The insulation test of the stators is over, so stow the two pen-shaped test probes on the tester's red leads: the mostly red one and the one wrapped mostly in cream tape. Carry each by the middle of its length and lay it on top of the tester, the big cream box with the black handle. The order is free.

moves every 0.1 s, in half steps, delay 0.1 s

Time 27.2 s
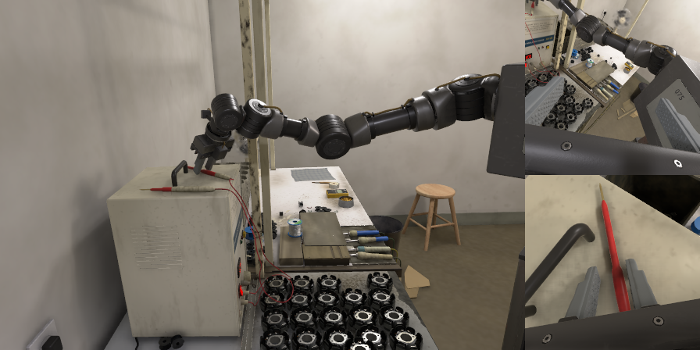C518 R451574504458581541569500572032e546553503 L621504385468532589589477540110e692523312

hold
hold
hold
hold
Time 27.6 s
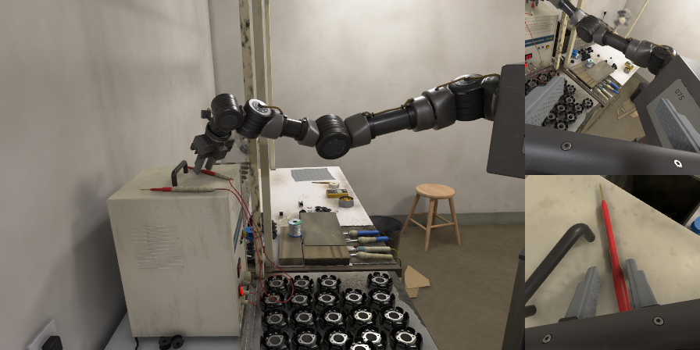C518 R451574504458581541569500572032e546553503 L621504385468532589589477540110e692523312

hold
R507484495
R513468489500498500509
R525450482500492500500
R534442476500486500531
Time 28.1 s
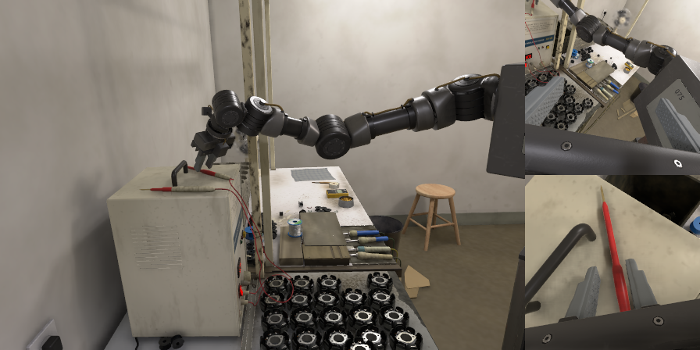C518 R453570503457581541569500572032e546552503 L621504385468532589589477540110e692523312

R539448478500476500500
R542458481500468500531
R542468486500464500500
R542472486499464498525
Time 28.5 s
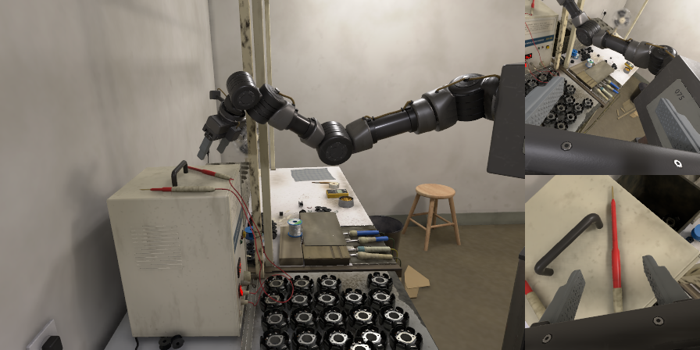C518 R461559498451581533555500583077e547558503 L621504385468532589589477540110e692523312

R539474489499466498500e512532480
R534478489502470499511
R524484491502478499500
R517490495500486500500
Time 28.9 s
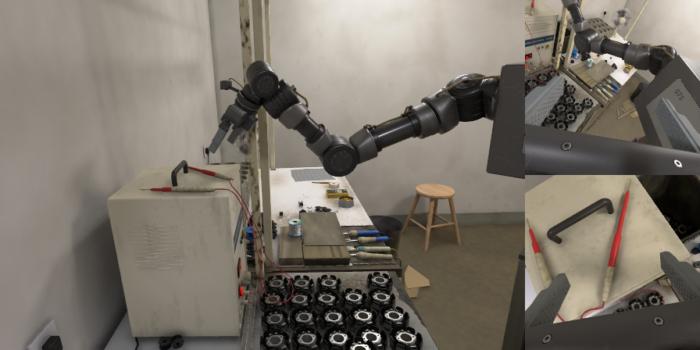C518 R469554496444581519533500595110e550566499 L621504385468532589589477540110e692523312

R510494498500492500500
hold
hold
hold
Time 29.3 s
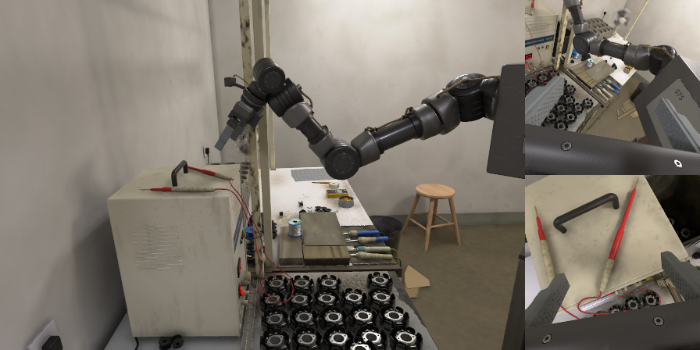C518 R471552495443581515526500597110e550567496 L621504385468532589589477540110e692523312

hold
hold
hold
hold
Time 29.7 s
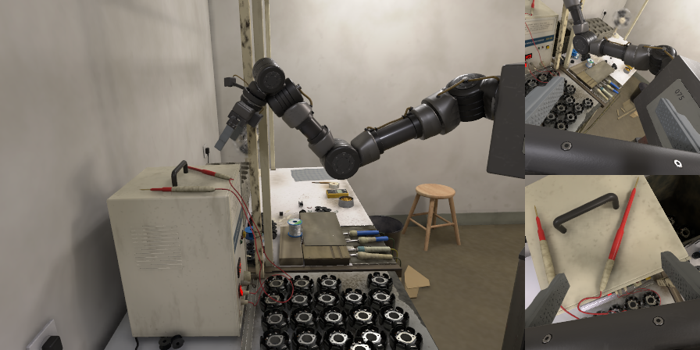C518 R471552495443581515526500597110e550567496 L621504385468532589589477540110e692523312

hold
hold
hold
hold
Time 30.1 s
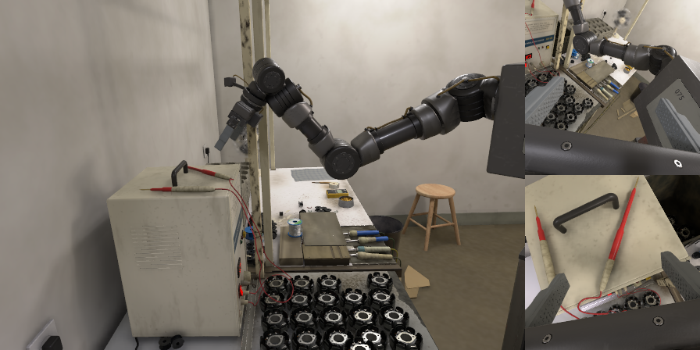C518 R471552495443581515526500597110e550567496 L621504385468532589589477540110e692523312

done
